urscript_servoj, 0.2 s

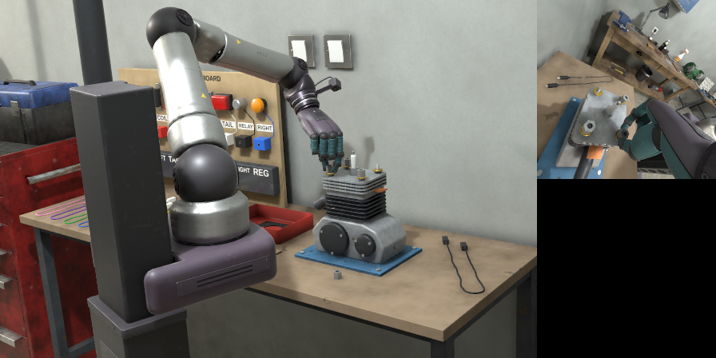R joints -73 46 -56 87 3 80 112, 467 185 1017, 0 -1 -100, -4 -100 1, 3, tips 14 34 124, 19 59 125, 7 45 63, -10 43 56, -22 41 51. Torso joints 695. Base. Camera -523 -1169 1451, 50 82 -26, 84 -54 -7
servoj([-1.2699, 0.8106, -0.9804, 1.5138, 0.0575, 1.4013, 1.9615])
rq_move(247)
set_thumb([0.014, 0.034, 0.124])
set_index([0.019, 0.059, 0.125])
set_middle([0.007, 0.045, 0.063])
set_ring([-0.010, 0.043, 0.056])
set_little([-0.022, 0.041, 0.051])
set_torso([0.695])
set_base([0.000, 0.000, 0.0000])

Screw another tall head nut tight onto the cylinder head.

servoj([-1.2569, 0.8202, -0.9807, 1.4966, 0.0721, 1.4247, 1.9790])
rq_move(255)
set_thumb([0.026, 0.059, 0.113])
set_index([0.020, 0.038, 0.115])
set_ring([-0.011, 0.043, 0.055])
set_little([-0.021, 0.041, 0.052])
